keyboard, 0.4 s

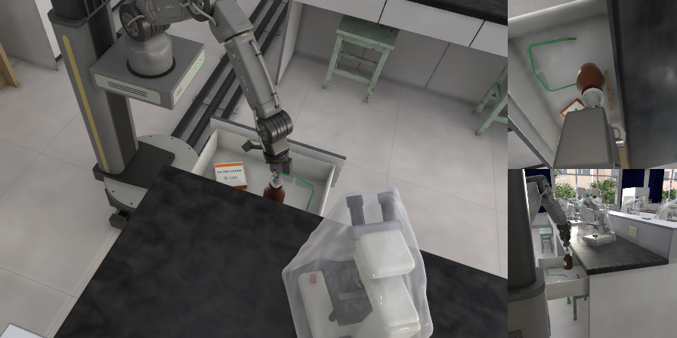R 156 909 673, 18 97 -18, -32 -12 -94, 0. Camera 1094, 7 78 62, 100 -9 0

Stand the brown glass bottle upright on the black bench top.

> r83
